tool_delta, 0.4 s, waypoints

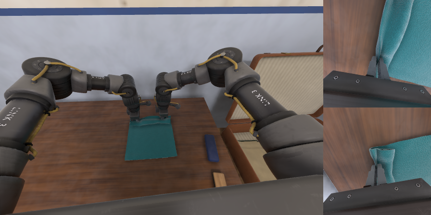R 7 578 425, -1 100 9, 10 9 -99, 4. L -155 579 408, -1 100 9, 10 9 -99, 7. Base. Head -6 49. Camera 731, 0 75 66, 100 0 0

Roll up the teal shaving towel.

R500499499502500500499 L499498501501500500498 B500500500
